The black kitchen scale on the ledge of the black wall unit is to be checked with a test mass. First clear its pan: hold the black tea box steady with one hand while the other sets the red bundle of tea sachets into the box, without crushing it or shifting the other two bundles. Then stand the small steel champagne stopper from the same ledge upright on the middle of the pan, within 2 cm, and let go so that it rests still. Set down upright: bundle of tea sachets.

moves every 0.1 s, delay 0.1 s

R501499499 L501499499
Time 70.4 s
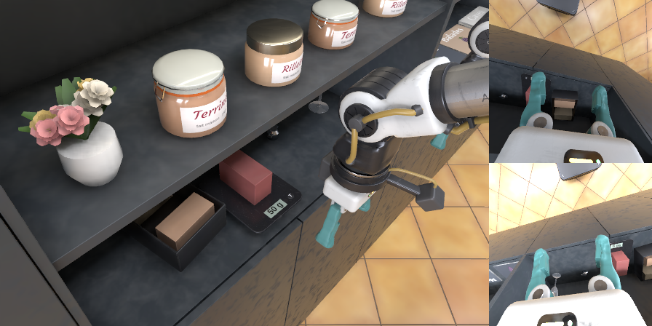C545 R595625392500600500429500430072e642526350 L533616335500600500429500430072e583525287

R501501499 L501501499
R501506499e500507500 L501506499e500507500
R501513499e500514500 L501513499e500514500
R501519500e500520500 L501519499e500520500
R501524500e498522501 L501524499e499522501
R501526499e498523501 L501526500e498523502
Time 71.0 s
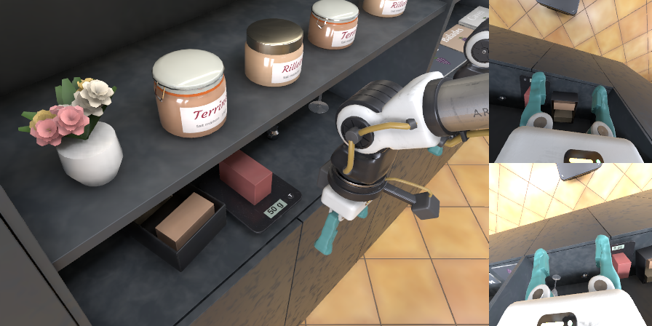C545 R595631392500600500429500430072e642533351 L533622335500600500429500430072e583532288

R501525499e498523501 L501525500e499523501
R501522499e500522500 L501522499e500522500
R501521499e500522500 L501521499e500521500
R501521499e500522500 L501521499e500522500
R501521499e500522500 L501521499e500522500
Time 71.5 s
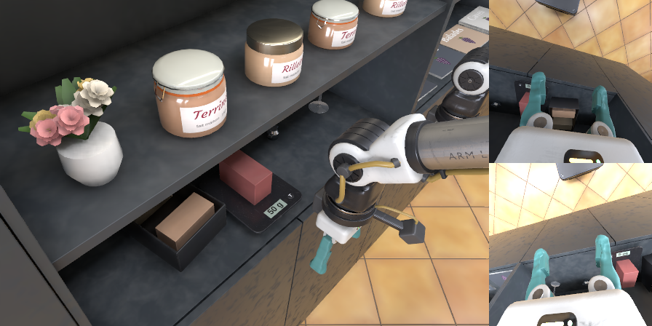C545 R595644391500600500429500430072e641544351 L533635335500600500429500430072e582543288

R501521500e500522500 L501521499e500522500
R501520500e500522500 L501520500e500522500
R500521499e500522500 L501520500e500522500
R500521499e500522500 L501520499e500522500
R501520499e501522500 L501520499e500522500
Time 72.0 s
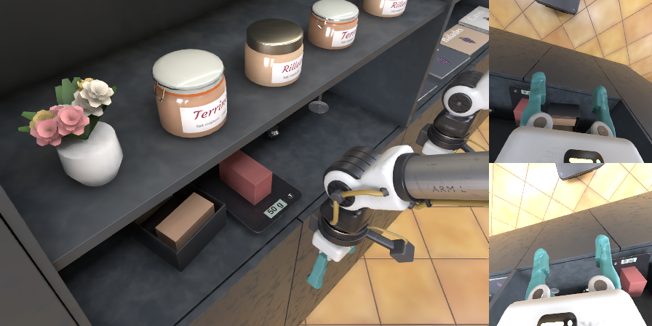C545 R594655391500600500429500430072e641555351 L534646335500600500429500430072e582554288

R501519499e501522499 L501520499e500522499
R501516500e503521498 L500516499e502522498
R501511500e503517498 L500511499e502517498
L501504500
hold
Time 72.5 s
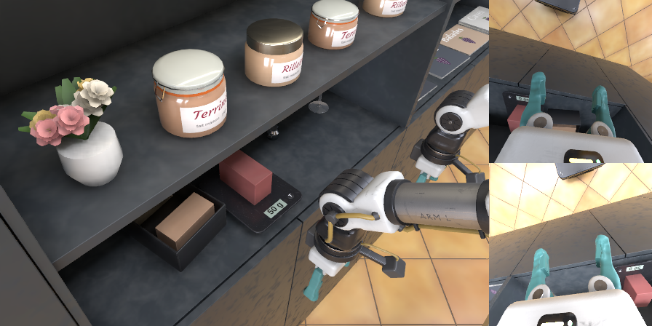C545 R595663392500600500429500430072e642564350 L533654335500600500429500430072e583563287

hold
hold
hold
L500500500500499500460
L497501503501496500460
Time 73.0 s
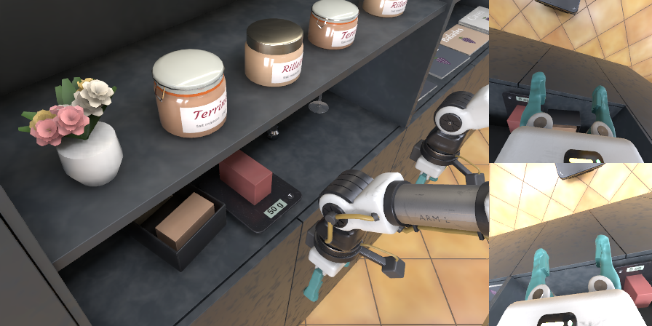C545 R595663392500600500429500430072e642564350 L533654335500600500429500430072e583563287

L493503506502492500460
L488505510503487501460
L485506513503484501463
L483507515503482501500
R499500499 L483507515503481500500
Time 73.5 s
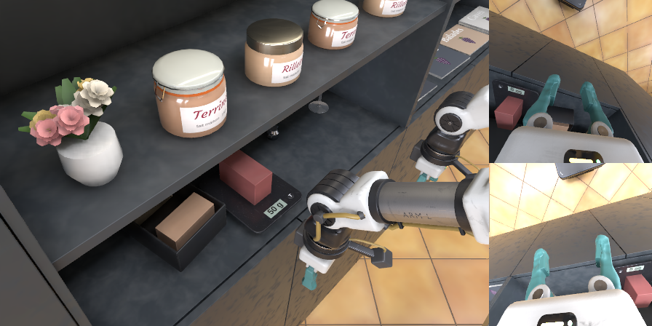C545 R595663392500600500429500430072e642564350 L528656340500600503444502417024e577565292

R490499500503500503500 L483507516504480500500
R479499502506500506500 L483507516504480501500
R469499505509500509500 L482507516504480501500
R462500506511500511500 L482507516504480501500
R456499507513500513500 L482507515504480501500
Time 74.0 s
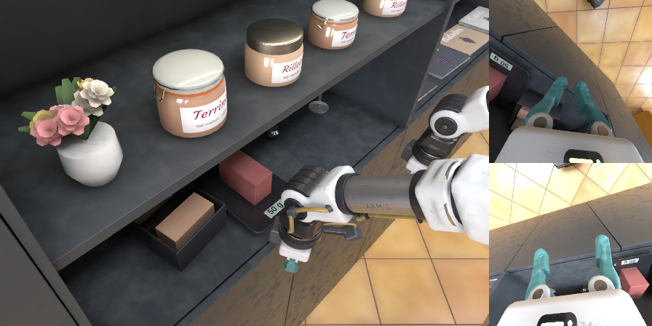C545 R585663393492599509429500430072e639565350 L519660348497600508476508403011e570569299

R452498507514500514500 L482508515504480501500
R452498507514500514500 L482507516504481501500
R451498507514500514500 L482507516504481501500
R451498507514500515500 L482507515504481501500
R451497507514500515500 L482507515504480501500
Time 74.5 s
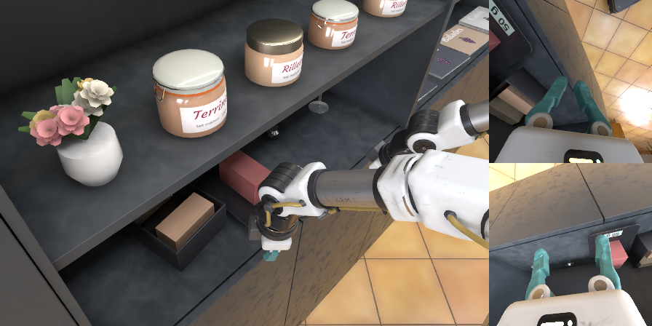C545 R561663397471590531428501430072e628568349 L509665356493599513510514401011e564574306

R451497507514500515500 L482507516504480501500
R451497507515500514500 L483507516504480501500
R451497507515500514500 L482507516504480501500
R453496506514499514500 L482506516504480501500
R456496506514499514500 L482506515504481501500
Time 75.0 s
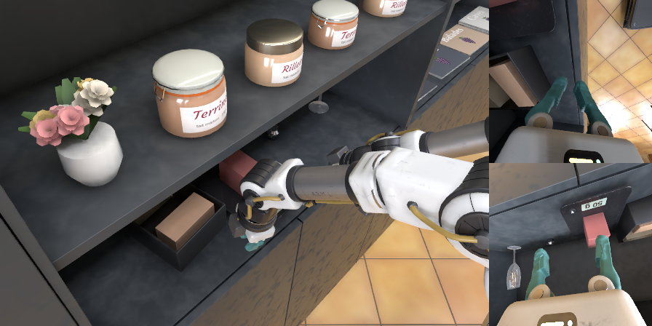C545 R536662401452572551428500431072e610580336 L499669365487598515543520412011e560581314

R460495506513500513500 L483507516504481501500
R465495505511500511500 L484507515504482501500
R470496504510500510500 L485506514503483501500
R477497503508500508500 L487504511503485501500
R482498501506499506500 L490504510502488501500
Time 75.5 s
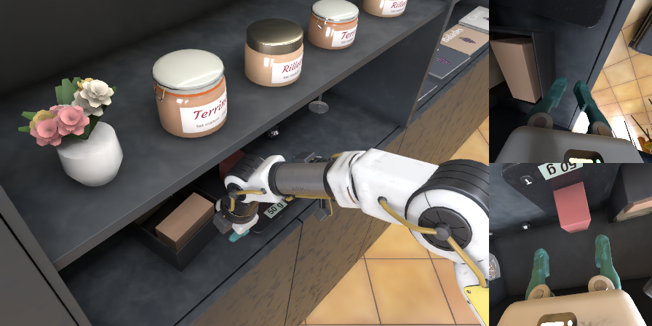C545 R517661404440551562428500430072e598599323 L490673372482597516568524431011e557590321

R490498501504500504500 L492503508502490501500
R497499501502500502500 L495502506502492501500
L497500503
hold
L501499500500500500500
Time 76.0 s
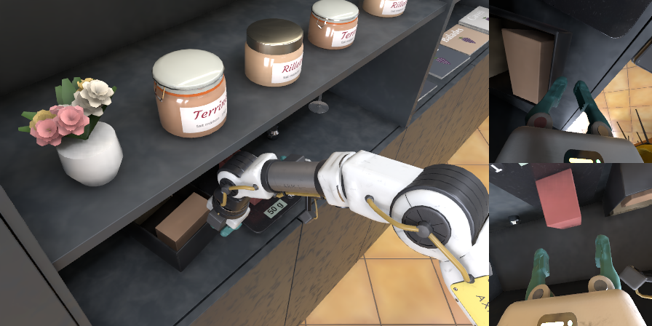C545 R513661405438545564428500430072e596604321 L486674375478596516577527442011e556593323

hold
R502499500
L501499501
L499499502
L497499503
L496499504
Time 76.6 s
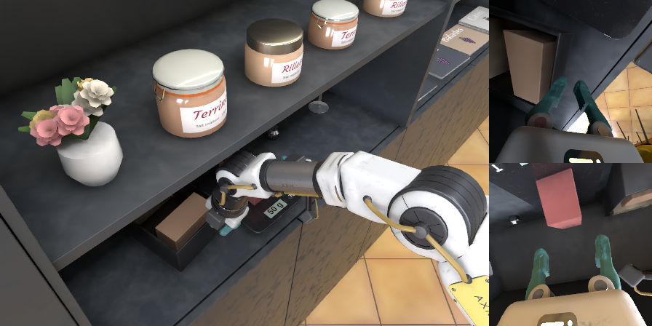C545 R513661405438545564428500430072e596604321 L485674376479596516577527442011e555595324

L497499504
L497499504500500500500
L497499503
L497500503
L497499504500500500500
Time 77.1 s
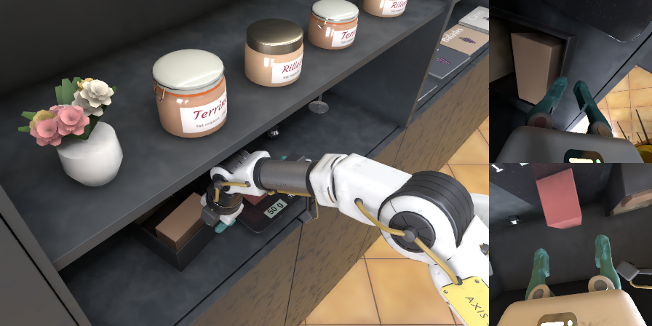C545 R513661405438545564428500430072e596604321 L483674378479596516577526442011e553598324

L497500504
L497501503499500499500
L497501503
L497501503
L498502502500500500500
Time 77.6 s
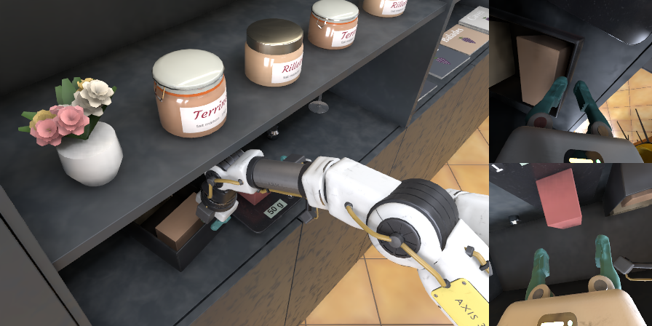C545 R513661405438545564428500430072e596604321 L481675380480597515578525442011e551603326

L499504501
L501505500499500499500
L501505500
L502506500
L501499500500500500500
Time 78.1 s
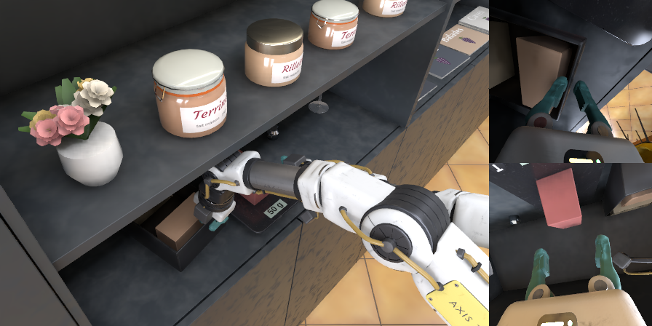C545 R514661405438545564428500430072e596604321 L480677380481597514578524442011e550605326

hold
L501499500
hold
hold
hold
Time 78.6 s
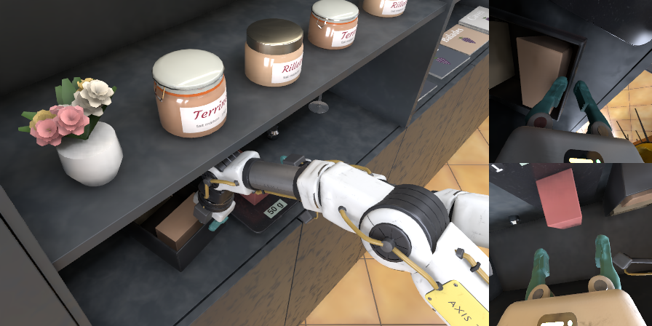C545 R513661405438545564428500430072e596604321 L480677381481597514578524442011e550605326

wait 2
L501498501501500502500
L500499501502500502500
L501500500502500502500
L501502500
L502502500
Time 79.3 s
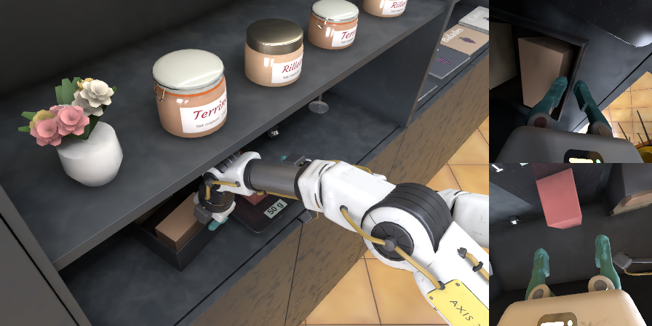C545 R513661405438545564428500430072e596604321 L480677381479596516577527442011e550604326

L502503500
L501499500
hold
hold
hold
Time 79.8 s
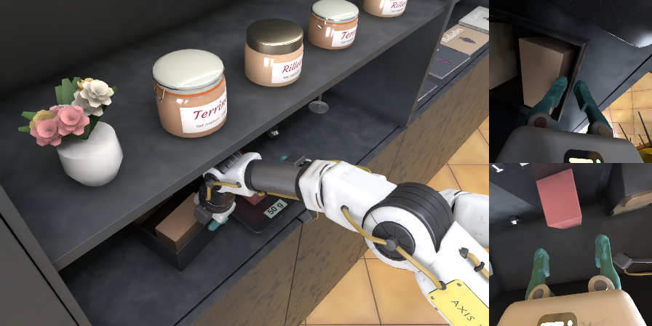C545 R513661405438545564428500430072e596604321 L480677381479596516577527442011e550604326

hold
hold
L501499500
L500499501
hold
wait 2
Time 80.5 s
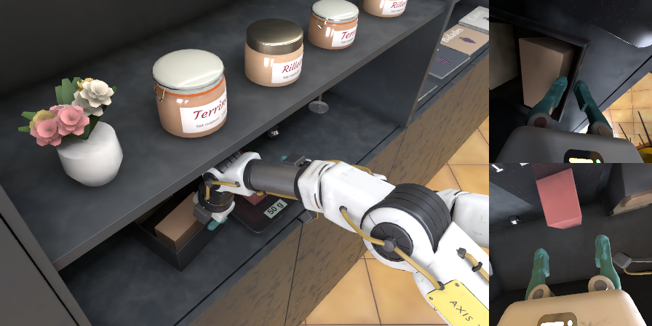C545 R513661405438545564428500430072e596604321 L479677381479596516577527442011e550605326

L503499499
hold
L503500499
L502502499
L502504499
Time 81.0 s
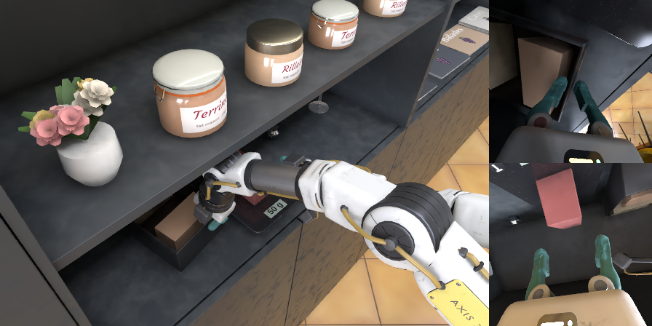C545 R513661405438545564428500430072e596604321 L480677381478596516577527442011e550604326

L502505499
L501497500
hold
hold
hold
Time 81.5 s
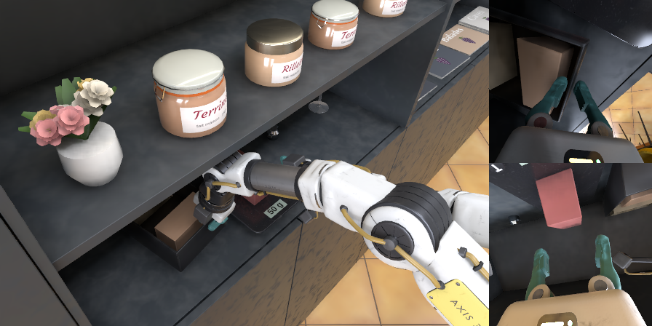C545 R513661405438545564428500430072e596604321 L480677381479596516577527442011e550604326

hold
hold
L501499500
L499498501
L499498502
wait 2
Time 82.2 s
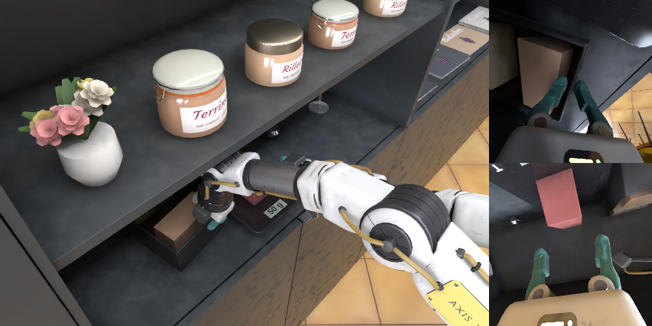C545 R513661405438545564428500430072e596604321 L479677382479596516577527442011e550605326

L502499499
L503499499
L503500499
L502502499
L501503499
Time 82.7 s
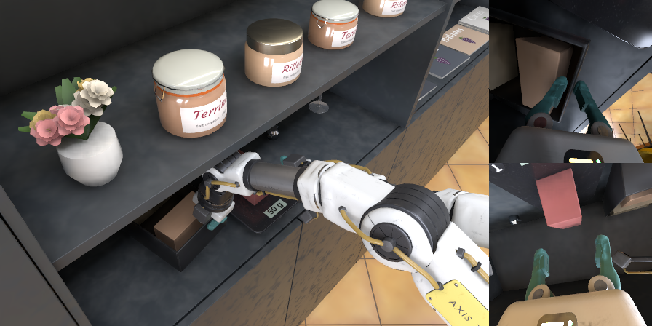C545 R513661405438545564428500430072e596604321 L479677381479596516577527442011e550605326

L501503500
L502502500
hold
hold
hold
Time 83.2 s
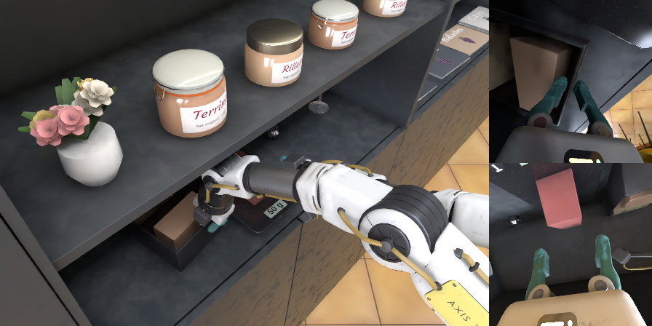C545 R513661405438545564428500430072e596604321 L479679381479596516577527442011e550605326

L501499500500500501495
hold
hold
hold
hold
L502499499500500500497
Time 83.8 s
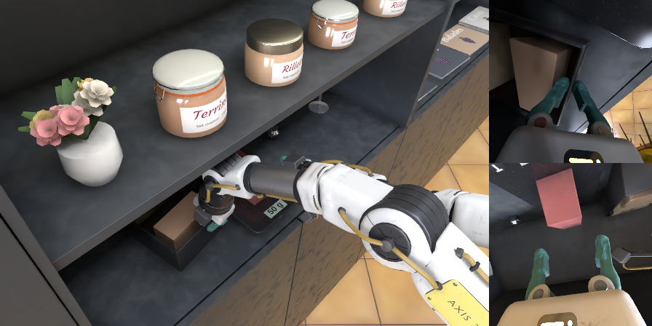C545 R513661405438545564428500430072e596604321 L479679381478596516577527442005e550605326

hold
hold
hold
hold
L503498496500501500500
L504498492500503500500
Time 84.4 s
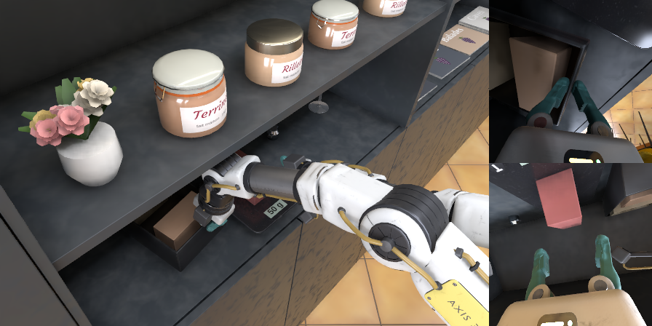C545 R513661405438545564428500430072e596604321 L479679381479596516577527442005e550605326

L505498487501506500500
L506498484501507501500
L506498481500508501500
L506498478500510500500
L506498475500511500500
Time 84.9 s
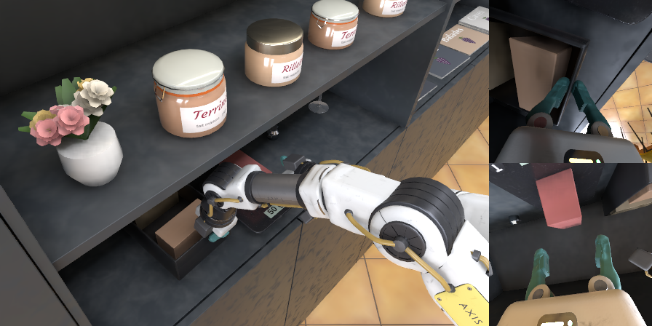C545 R513661405438545564428500430072e596604321 L482679372481596519568527432005e551597321

L507498472500512500500
L507498471500513500500
L506498470501513500500
L505498471501513500500
L505498470500513500500
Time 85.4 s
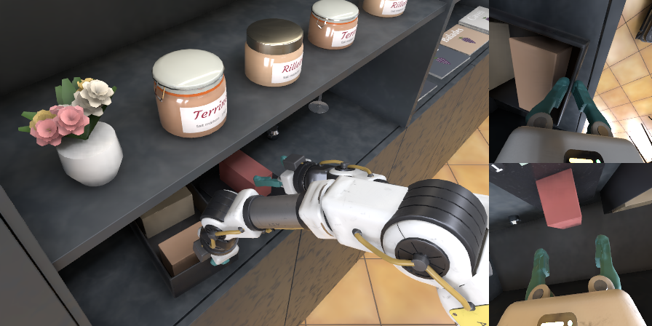C545 R513661405438545564428500430072e596604321 L484679358486596523551527419005e549588311

L504498471500513500500
R501499501 L503498471500513500500
R495503507 L502498473501512500500
R488507515 L501498475501511500500
R481511522 L501498478500510500500
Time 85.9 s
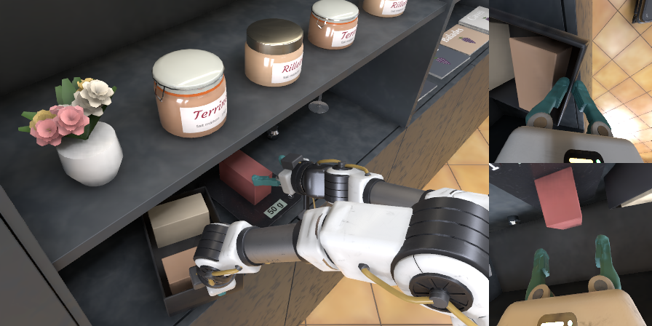C545 R511663407438545564428500430072e594606325 L485679344491596526532527409005e547584301

R478513525 L501498479500510501500
R481514523 L501498482500509501500
R485513518 L501498483500508500500
R489511512 L501498486500507500500
R493509508500499500485 L501498488501505500500
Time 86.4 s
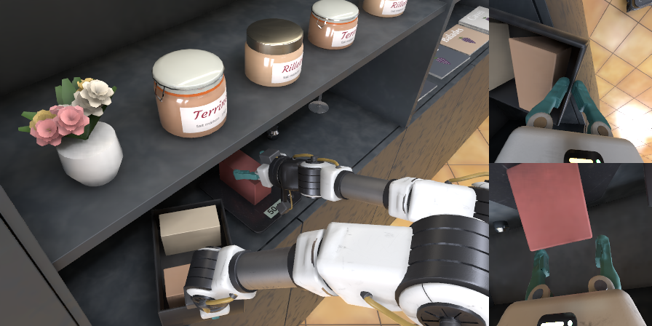C545 R501670418438546564428500431072e589615338 L484679335495596526517526405005e546583296

R498505504 L501498490501504500500
L501498492501503500500
R501499499500500501500 L501498496500502500500
hold
R501499500500500500495
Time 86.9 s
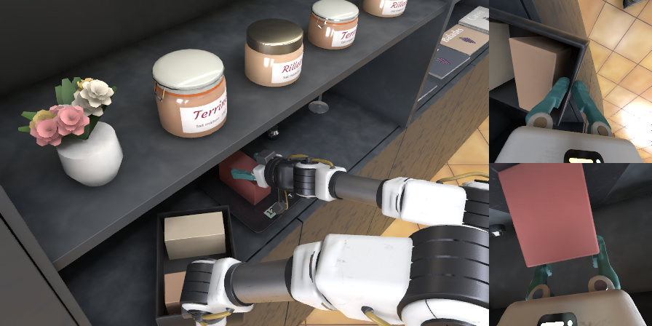C545 R500671419438545564428500430059e589617340 L484679332497596526513526404005e545583294

R502499500
hold
R502499500500500500508
hold
hold
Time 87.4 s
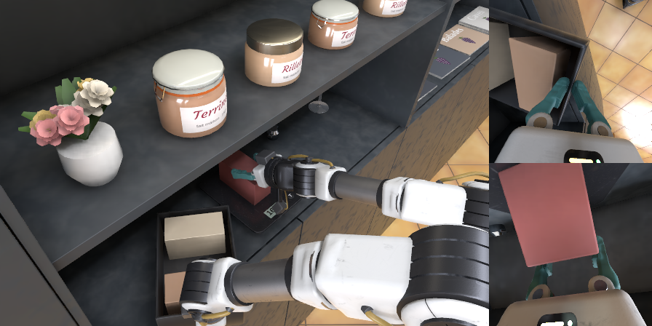C545 R500671419438545564428500430058e589617340 L484679332496596526513526404005e545583294

hold
hold
R503498500 L503496500
hold
hold
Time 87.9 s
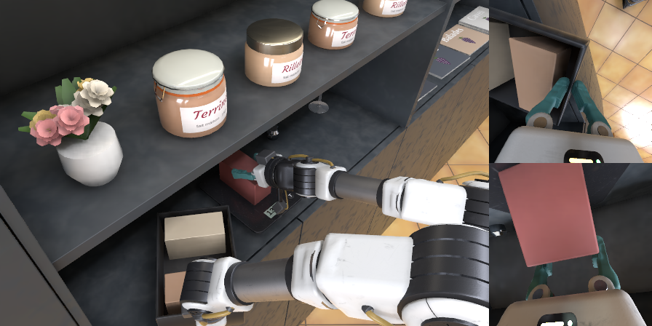C545 R500671419438546564428500430059e589616340 L484679332496596526513526404005e546582294

hold
R501490497500499501500
R499480494500497501500
R495472484500493500500
R491470475500489500500
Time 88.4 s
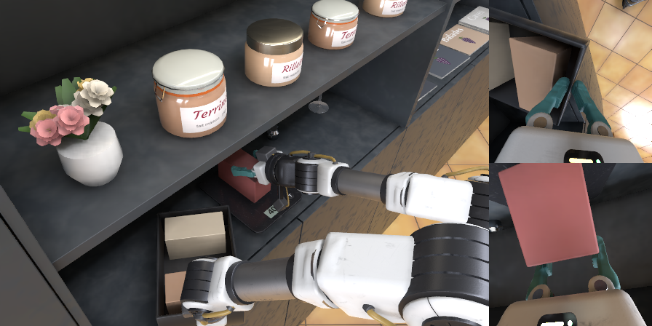C545 R499665416435545561432500427059e590611340 L484678332497597526513526404005e546582294

R486468465500485500500
R483469460500482500500
R482476457500480500500
R482485456500479500500
R482493456499479500500
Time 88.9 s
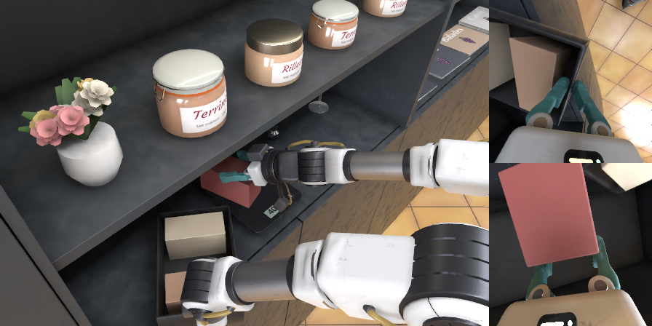C545 R490653396420545539456501410059e596597343 L484678332497597526513526404005e546582294

R482497455499478500500
R483499456500479500500
R484500456500479500500
R486500460499481500500
R488499465499483501500
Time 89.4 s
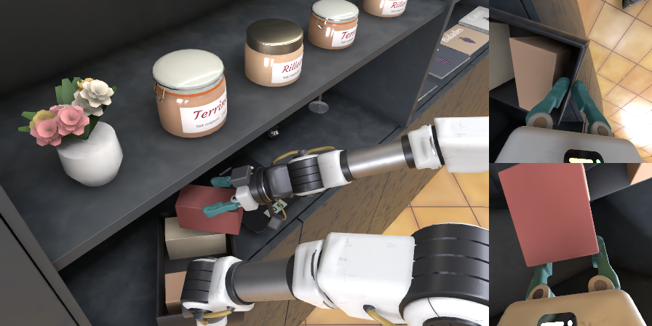C545 R480653374412547509490501400059e598598359 L484678332497597526513526404005e546582294

R490497471499485502500
R491496474500487501500
R493496479500489501500
R495498483499491501500
R498499489499494501500
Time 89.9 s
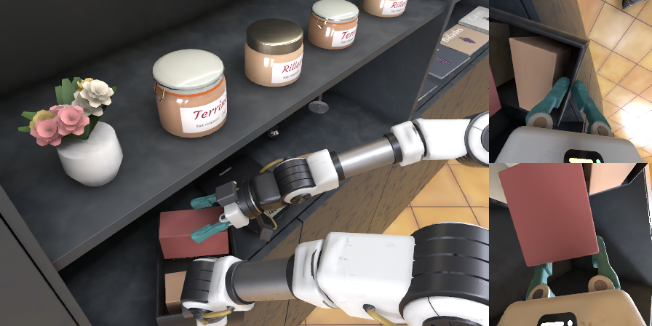C545 R475652362412546490512500401059e598612373 L484678332497597526513526404005e546582294

hold
R502499499
hold
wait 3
R503499499
hold
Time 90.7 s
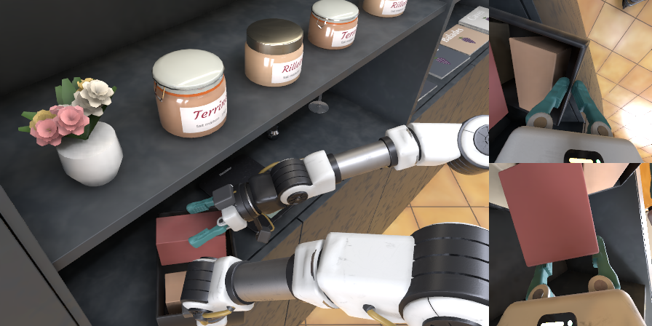C545 R474652361412545487514500401059e598614373 L484678332497597526513526404005e546582294

hold
R503505500500500498500
R503513500500500496500
R503520500501500494500
R503523500501500493500
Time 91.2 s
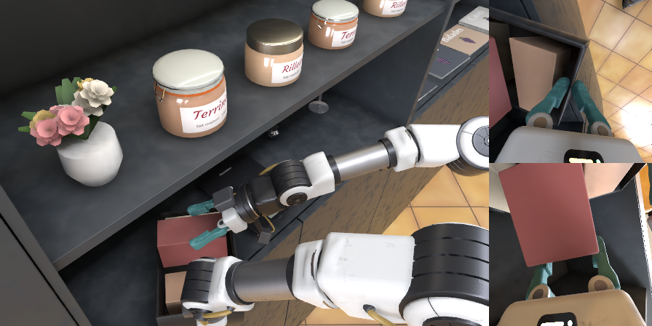C545 R475656360414549487514500401059e597617373 L484678332497597526513526404005e546582294

R503523500501501494500
R503522500501501495500
R503518499501500496500
R503515499501500497500
R503511499500500498500
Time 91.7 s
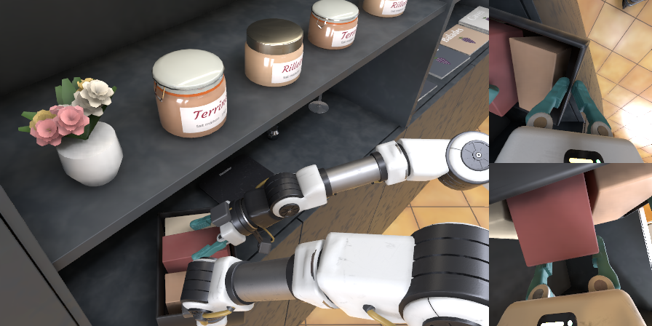C545 R475667360419557488514500401059e594622370 L484678332497597526513526404005e546582294

R503508497
R503504495
R503501495
R503499495
R503499496
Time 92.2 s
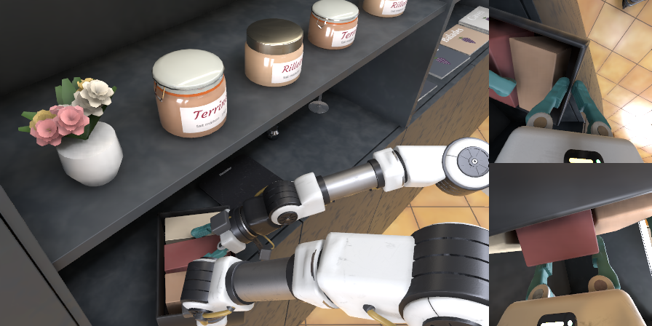C545 R475671359419558488514500401059e594623370 L484678332497596526513526404005e546582294

hold
hold
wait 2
R501499502
R501500505
R502501505
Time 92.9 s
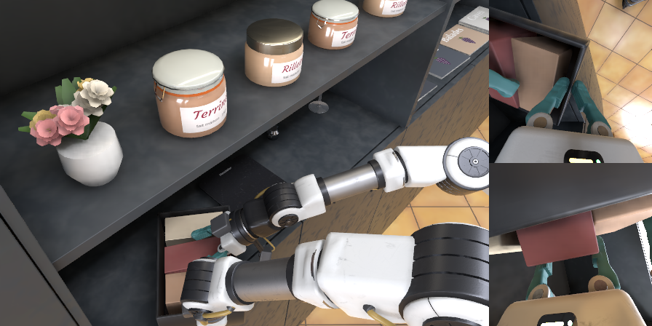C545 R475671359419558488514500401059e594624369 L484678332497596526513526404005e546582294

R502501504
hold
R502500500500500500510
R502500500500500500506
hold
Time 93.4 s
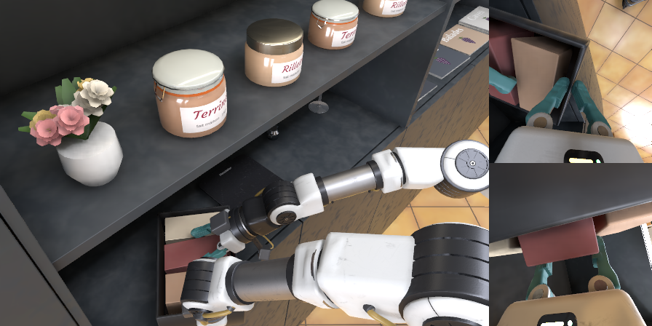C545 R475672360419558488514500401059e594625370 L484678332497596526513526404005e546582294

hold
hold
hold
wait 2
R507489500
R513480503500501501500e508481514
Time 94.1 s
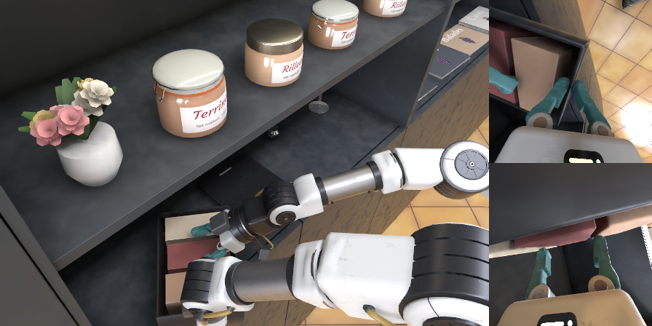C545 R475672360419558488514499401065e594624370 L484678332497596526513526404005e546582294

R522475510498504501500
R529476517495507501500
R535480526492510500500
R539484532490513500507
R536489532488514501500 L502498504501498500500
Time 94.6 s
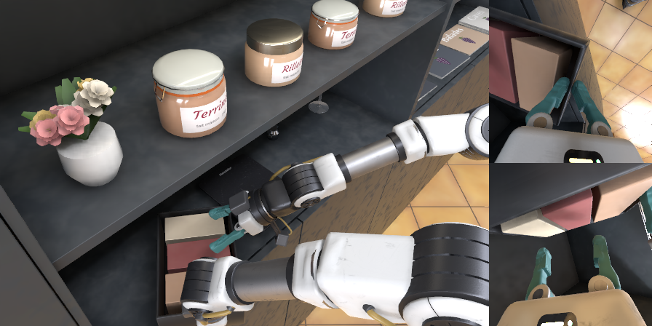C545 R487662369418556493503492400065e605602377 L484678332497596526513526404005e546582294

R532490530487515501500 L502498508501496500500
R527492527486515501500 L502498513501494500500
R525492527486515501500 L502498516501493501500
R522493526486514501500 L503497519501491501500
R521493527486514502500 L503496523501489500500
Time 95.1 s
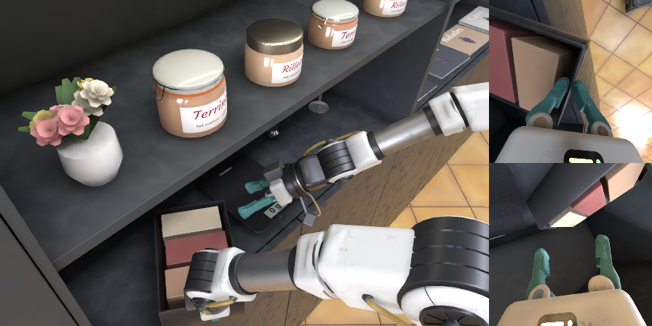C545 R501657383416554502478470407072e613588373 L485679337494596526522527406005e547583298

R520494526486514502500 L502497527501487500500
R520494526486514502500 L501498530501486501500
R518494526486514502500 L501498530501486501500
R517494526486513503500 L501497531501486501500
R516494526486513503500 L500497531501485500500
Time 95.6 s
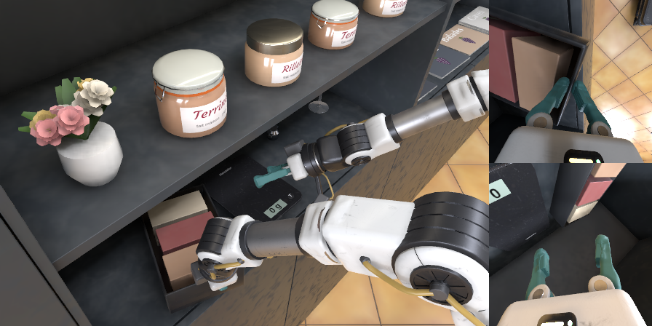C545 R510655396415552509459447425072e619585377 L485678351488596524543527414005e549586307

R516495526486513503500 L498497532501485500500
R515496526486513504500 L497498531501486501500
R514496526486513504500 L497499530501487501500
R513496525486513504500 L497498528501488501500
R512496525486513504500 L497498525501489501500
